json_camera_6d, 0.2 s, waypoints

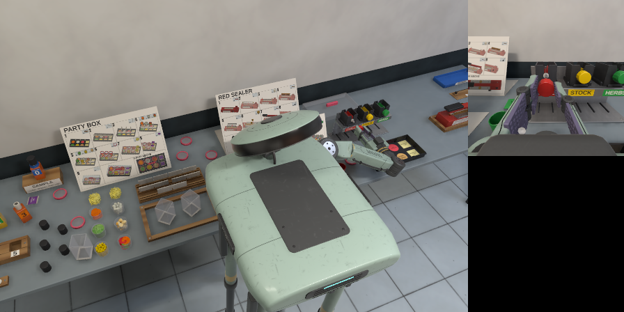R 605 -121 1757, -35 -68 64, 94 -25 25, 29. Base. Camera 2107, 0 -69 -72
{"arm": {"position": [0.605, -0.121, 1.757], "rotation": [0.003, -0.690, -0.724, 0.936, -0.253, 0.245], "gripper": 0.029}, "base": [0.000, 0.000, 0.000]}

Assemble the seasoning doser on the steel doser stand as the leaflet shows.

{"arm": {"position": [0.598, -0.134, 1.769], "rotation": [0.003, -0.690, -0.724, 0.933, -0.259, 0.251], "gripper": 0.019}, "base": [0.000, 0.000, 0.000]}
